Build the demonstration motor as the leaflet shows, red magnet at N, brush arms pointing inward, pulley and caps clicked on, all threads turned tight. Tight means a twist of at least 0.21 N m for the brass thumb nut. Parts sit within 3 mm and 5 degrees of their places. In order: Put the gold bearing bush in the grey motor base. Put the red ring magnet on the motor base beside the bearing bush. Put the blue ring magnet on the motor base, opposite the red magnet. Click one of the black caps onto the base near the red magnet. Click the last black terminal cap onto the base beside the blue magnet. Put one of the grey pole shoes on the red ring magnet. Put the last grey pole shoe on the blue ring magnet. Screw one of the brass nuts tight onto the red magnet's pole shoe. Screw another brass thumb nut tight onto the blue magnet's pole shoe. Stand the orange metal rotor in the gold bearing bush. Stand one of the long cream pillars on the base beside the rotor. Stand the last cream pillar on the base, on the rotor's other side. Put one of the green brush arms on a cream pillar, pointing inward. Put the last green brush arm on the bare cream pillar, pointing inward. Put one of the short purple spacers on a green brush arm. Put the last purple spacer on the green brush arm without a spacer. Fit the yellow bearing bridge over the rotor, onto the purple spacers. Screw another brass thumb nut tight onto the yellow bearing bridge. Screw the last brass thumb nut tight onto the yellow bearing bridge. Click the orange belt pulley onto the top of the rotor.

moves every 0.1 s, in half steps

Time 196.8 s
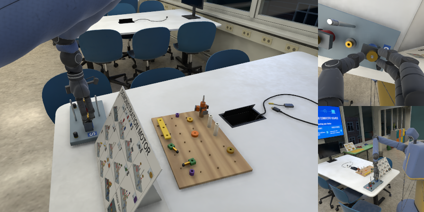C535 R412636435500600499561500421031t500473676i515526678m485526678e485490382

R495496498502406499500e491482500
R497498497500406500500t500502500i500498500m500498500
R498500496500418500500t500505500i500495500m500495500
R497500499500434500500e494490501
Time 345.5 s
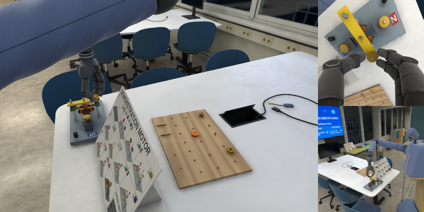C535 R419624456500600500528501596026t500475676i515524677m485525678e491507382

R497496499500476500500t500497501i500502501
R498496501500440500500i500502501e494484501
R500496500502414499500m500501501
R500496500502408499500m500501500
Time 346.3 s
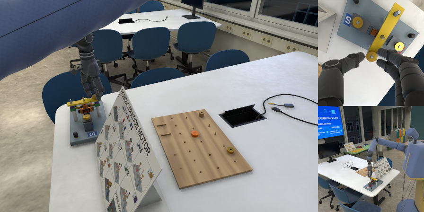C535 R420624456500600499425500566031t500472677i515525678m485526678e488499383

R500498500500406500500
R498496501502406499500
R496498502500406500500e488478503
R499496503499406498500
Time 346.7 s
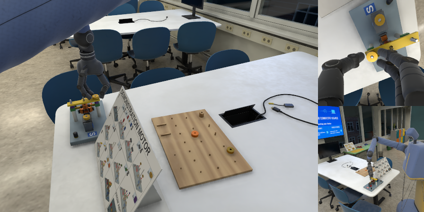C535 R420624457499600500400499503031t500472677i515525678m485526678e486494383

R497496503499406498500
R496498502500406500500e487478501
R498498501500406500500
R498496501502408499500
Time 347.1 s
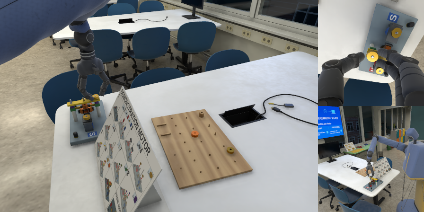C535 R420624457500600499421499439031t500472677i515525678m485526678e483488383

R494498501502406499500e486476502
R494496501500406500500
R494496501499406498500
R496498500499406498500e483480506
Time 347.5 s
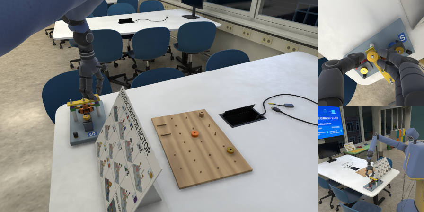C535 R419624457500600500477500403031t500472677i515525678m485526678e479483384

R496498500500408500500e480476505
R496498500500408500500
R495496498502406499500
R495496498502406499500e479474503
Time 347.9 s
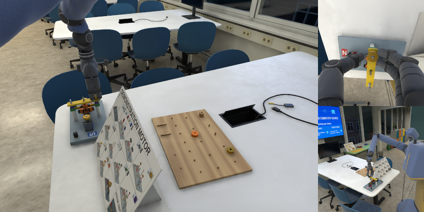C535 R419624457500600500543500410031t500472677i515525678m485526678e475477385

R495498498500406500500
R497498499500406500500
R497498497500406500500e475474503
R497496497499408498500
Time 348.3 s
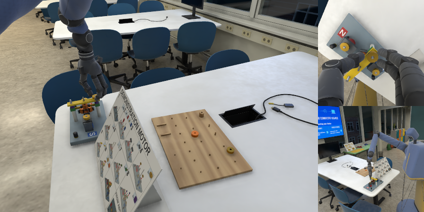C535 R418624457500600500590500457031t500472677i515526678m485526678e469471385

R497496497499406498500
R497496497500404500500
R498498496500406500500e477476502
R498498496500408500500t500501500i500499500
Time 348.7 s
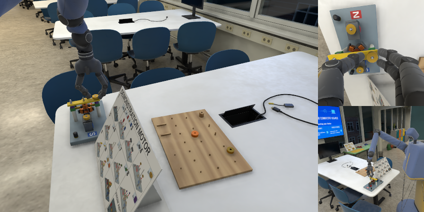C535 R418624456500600500597500524031t500473677i515525678m485526678e463465386

R498498496500416500500t500505500i500495500m500495500e490492502
R498500496500430500500t500505500e522520499
R498502496500456500500t500505500i500495500e530530499
R499500498500480500500t500505500i500495500m500501500
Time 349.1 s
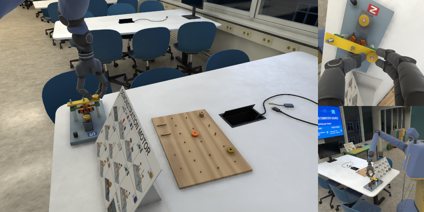C535 R419624456499600500578501563021t500478677i515521678m485522678e465466386

Rt500503499i500498499m500497499
Rt500511495i500493497m500491497
Rt500511495i500492497m500490497
Rt500513495i500490497m500488496
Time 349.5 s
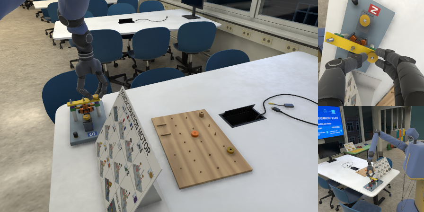C535 R418624456499600500578501563018t500480676i515519677m485522678e465466386

Rt500515494i500488496m500486495
R498496501500526500500t500516493i500488495m500485495
R498496501500564500500t500518492i500487495m500484494
R498496501500588500500i500487495m500485495
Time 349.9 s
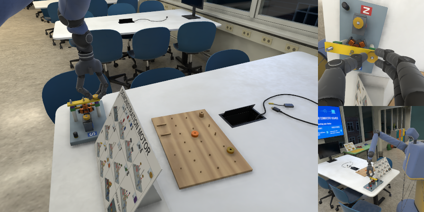C535 R418624456500600500592501538016t500480676i515518677m485520677e467468385

R496496502500596500500t500521491i500485495m500483494
R496496502500598500500t500523489i500483493m500481493e528532498
R498496501500596500500t500524489i500482493m500480493
R498496501500598500500
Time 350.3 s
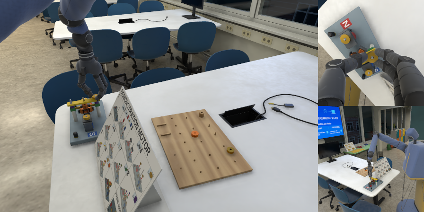C535 R419624457500600500595500469015t500481676i515518677m485520677e473475385

R498496501500596500500e523530498
R498496501500598500500
R498496501500598500500
R500496500500598500500e525534497
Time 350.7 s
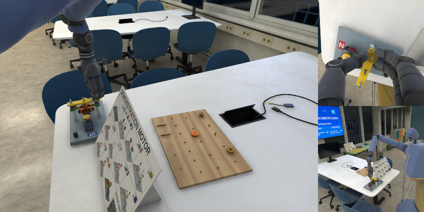C535 R419624457500600499552500414015t500481676i515518677m485520678e477481385

R500496500500598500500
R499496498502598499500
R499496498502598499500e520530495
R499496498501596502500
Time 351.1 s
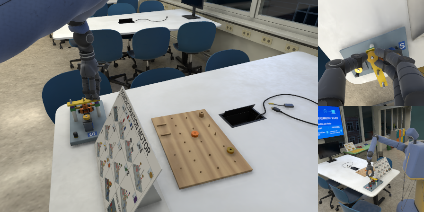C535 R420625457500600500484500401015t500481676i515518677m485520678e482487384

R499496498501596502500
R499496498500598500500t500523490i500484494m500482493e517528499
R497496499500598500500
R497496499500598500500
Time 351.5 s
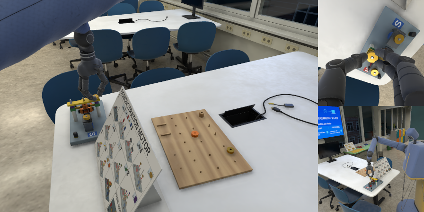C535 R420625457499600500423499436015t500481676i515518677m485520678e485493383

R498496496500598500500e513530499
R497496497500596500500
R497496497500598500500t500521490m500483493e512524497
R497496497500598500500i500485494
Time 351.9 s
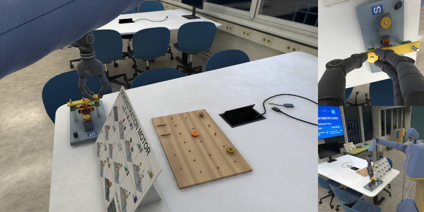C535 R420625456499600500400499501015t500481676i515518677m485520678e488498382

R497494497500598500500t500521491
R497494497500598500500e511526499
R497496497500598500500
R495496498500596500500
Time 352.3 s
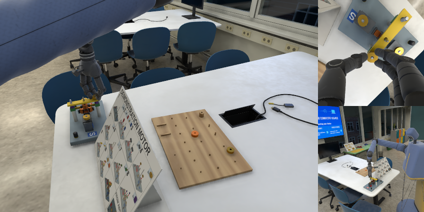C535 R420625456500600500425500566015t500481676i515518677m485520678e490504382

R495494498500596500500e508524498
R496494500500596500500
R496496500500598500500t500520491i500486494m500484493e506518499
R496494500500598500500t500510496i500493497m500492497
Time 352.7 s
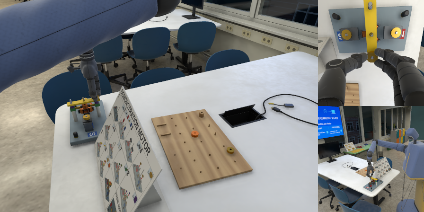C535 R419625456500600500486500599016t500480676i515518677m485520678e492508382

R496494500500598500500t500500499i500501500m500501500
R496496500500572500500t500498500i500502500m500501500e503512501
R497496499500536500500t500498500i500503500m500502500e499490498
Rt500497500i500503500m500503500
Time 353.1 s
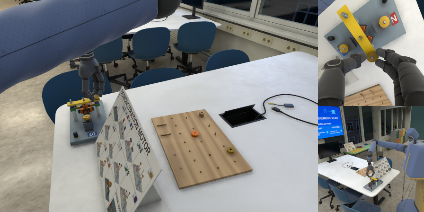C535 R419624456500600500527500596021t500478676i515520678m485522678e492509383

R497496499t500495500i500505500m500505500
Ri500505500m500503500
Rm500502500
hold
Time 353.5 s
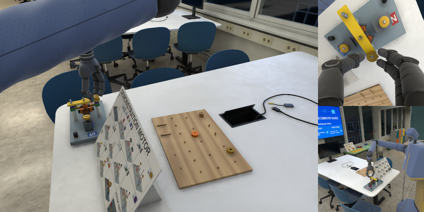C535 R419624456500600500527500596030t500473676i515526678m485526678e492509382

R497496499500476500500
R497496499500438500500e496486500
R500494500500412500500
R500496500502406499500e495478498
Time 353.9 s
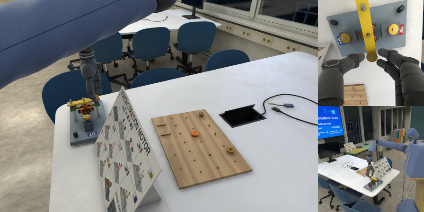C535 R419624456499600500482500598031t500473676i515526678m485526678e491506382

R500496500502406499500
R500496500499404498500
R500498500499404498500e492480502
R501498502500404500500
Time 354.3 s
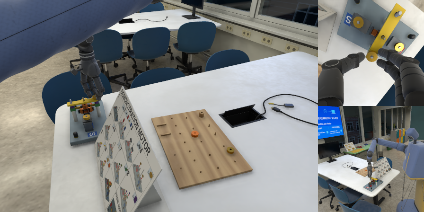C535 R420624456500600500423500564031t500473676i515526678m485526678e489501382

R501496502500404500500
R498498501500406500500e491478500
R496496502501404497500
R497496503501404497500
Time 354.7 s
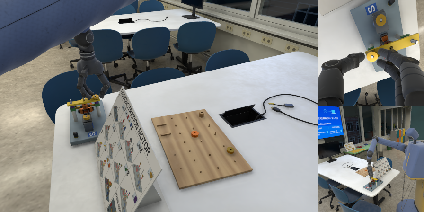C535 R420624457500600500400500499031t500473676i515526678m485526678e487496383

R496496502500404500500e488480503
R498498501500404500500
R496496502500404500500e486474502
R496498502499406498500
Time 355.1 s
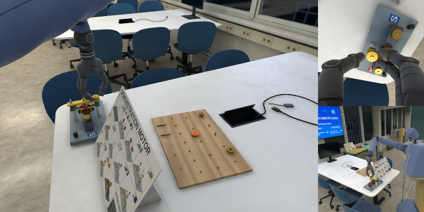C535 R420624457499600500424499435031t500473676i515526678m485526678e484491383

R496496502502404499500
R496498500500404500500e486478502
R496496500500404500500
R494496501500406500500
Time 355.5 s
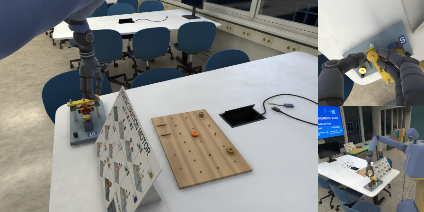C535 R419624457499600499483499401031t500473676i515526678m485526678e480485384

R496498500502406499500e482476504
R496498500502404499500
R493496499499404498500
R495498498499404498500e478474506
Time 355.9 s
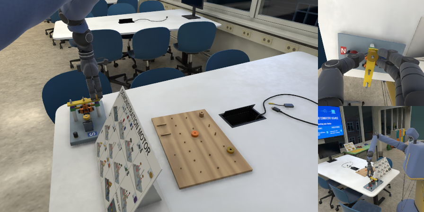C535 R419624457500600499550499414031t500473676i515526678m485526678e476479385

R495496498500404500500
R497498497500404500500
R497498497500404500500e478472501
R497496497500406500500
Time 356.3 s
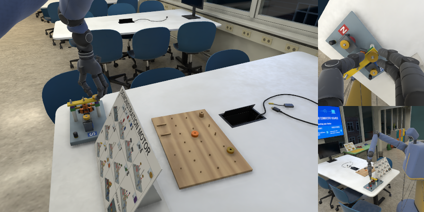C535 R418624457500600500594500466031t500473676i515526678m485526678e471473385

R497496497500404500500
R498498496500404500500m500499500
R498500496502414499500t500504500i500491500m500495500e492492502
R498500496502430499500e517518499
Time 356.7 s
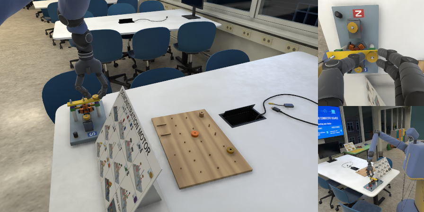C535 R418624457500600500595500530026t500475676i515523678m485524678e467468385

R497500497500454500500t500504500i500495500m500495500e526530499
R499500498t500504500m500499500
R497498499500496500500t500504500i500501500m500501500
Rt500499500i500499500m500499500
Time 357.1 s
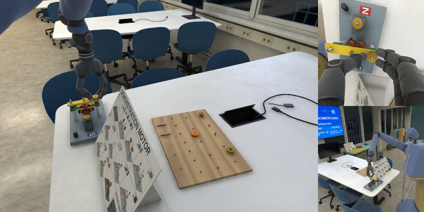C535 R418624456499600500590501543021t500478677i515521678m485522678e470471385

Rt500509496i500491497m500491497
Rt500519492i500483494m500482494
Rt500525489i500480492m500479492
R496496500500524500500e529538500
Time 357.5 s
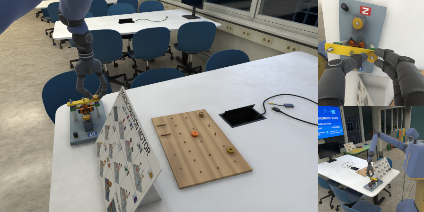C535 R418624456499600500591500542015t500480675i515517677m485519678e470471385

R496496500500560500500t500524489i500481492m500480492e546560499
R498496501500586500500
R498496501500594500500
R498496501500594500500
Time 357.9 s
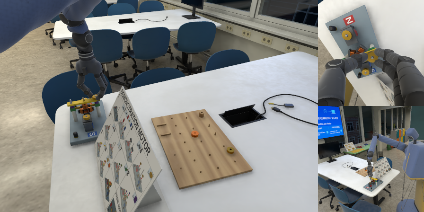C535 R418624457499600500599501483015t500481675i515517677m485520678e477481384

R498496501500592500500e518532501
R498496501500594500500
R498496501500592500500
R498496501500594500500e515528500
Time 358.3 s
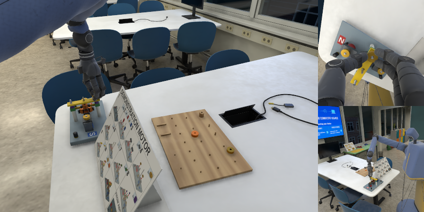C535 R419624457499600500566500425015t500481675i515517677m485520678e481487384

R498496501500594500500
R498496501500594500500
R499496498500594500500e517530499
R499496498500592500500t500522490i500481493
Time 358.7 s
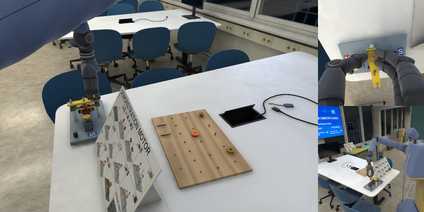C535 R419624457500600500504500400015t500481675i515517677m485520678e485492383

R499496498500590500500e511522499
R499496498500590500500e504508498
R497496499500592500500
R497496499500592500500e509522500
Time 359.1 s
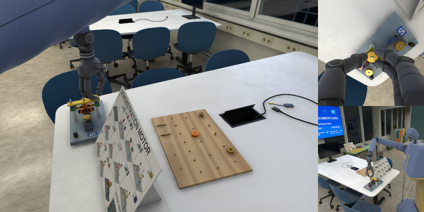C535 R420624457500600500442500419015t500481675i515517678m485519678e486495383

R499496498501594502500
R499496498501594502500t500521491i500483493m500481493e514526496
R497496499500594500500
R497496499500594500500
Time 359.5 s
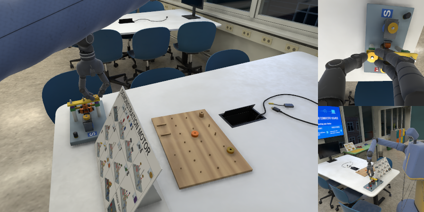C535 R420624456500600500404500474015t500481676i515517678m485519678e488500383

R497496499500594500500t500520491m500482493e511528499
R497496499501594502500
R497496499501594502500i500484493m500483493e508524498
R497496497500594500500e504506498
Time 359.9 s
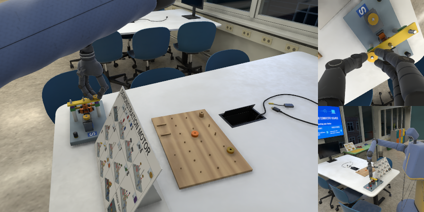C535 R420624456500600500408500540015t500481676i515517678m485519678e491505382

R497496499500592500500t500519492i500484494e500502500
R496496500500588500500e504504498
R497496499501588502500e496490500
R497496499500592500500e497488499
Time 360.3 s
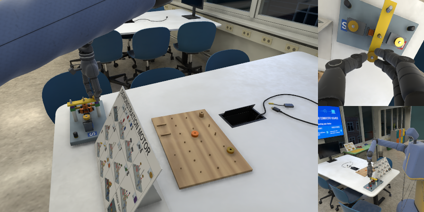C535 R419624456500600500451500587015t500480676i515517678m485519678e490504382

R496496500500592500500
R496496500500594500500t500512495i500491496m500490496e510520498
R497496499501594502500t500502499i500499499m500498499
R496496500502578499500t500499500i500501500m500501500e506516499
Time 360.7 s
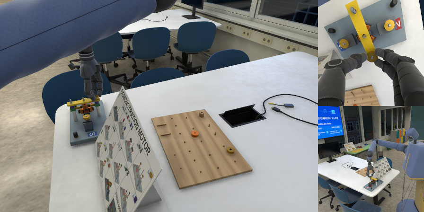C535 R419624456499600500516500599018t500479676i515518678m485520678e491506382

R497496499502544499500t500498500i500502500m500502500e498500501
Rt500497500i500503500m500503500e496486500
Rt500495500i500507500m500505500
Rt500495500i500507500m500504500
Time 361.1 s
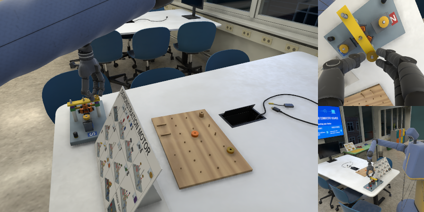C535 R419624456500600500528500596027t500475676i515523678m485525678e490504382

Rt500497500i500506500
Ri500502500
R497496499500486500500
R497496499500450500500i500499500
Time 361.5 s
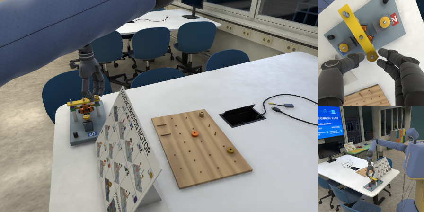C535 R419624456500600500521500598031t500473676i515527678m485526678e490504382

R499496498499418498500e494482501
R500496500499406498500
R498496501499404498500e493476499
R500496500500406500500
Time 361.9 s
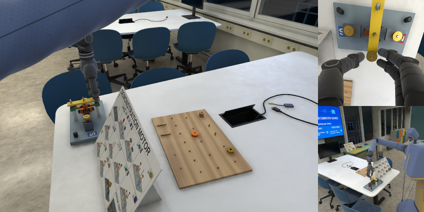C535 R419624456500600500455500589031t500473676i515526678m485526678e489500382

R500498500500406500500e491478500
R501496502500404500500
R499496503499404498500e486476504
R498498501499406498500
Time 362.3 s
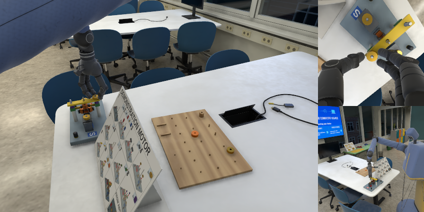C535 R420624456500600500408500540031t500473676i515526678m485526678e486495383

R498498501500404500500e487476501
R498498501500404500500
R499496503502406499500
R497496503502406499500e486478502
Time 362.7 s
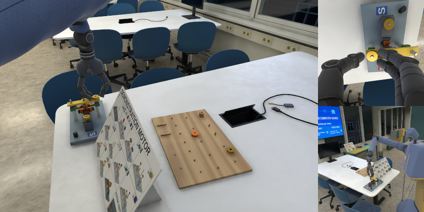C535 R420624457500600500404500472031t500473676i515526678m485526678e484489383

R496500502500406500500
R496500500499406498500e481476507
R496500500499410498500t500506501i500494500m500494500
R496500500502424499500t500510501i500490500
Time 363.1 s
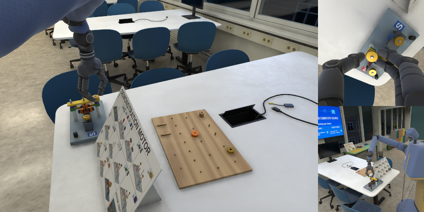C535 R420624457500600499441499419025t500475677i515523678m485524678e479484384

R496500500500446500500t500504500i500495500m500494500e491490504
R496498500500472500500i500499500m500494500
R496500500t500510496i500493497m500494497
Rt500520492i500485494m500487495
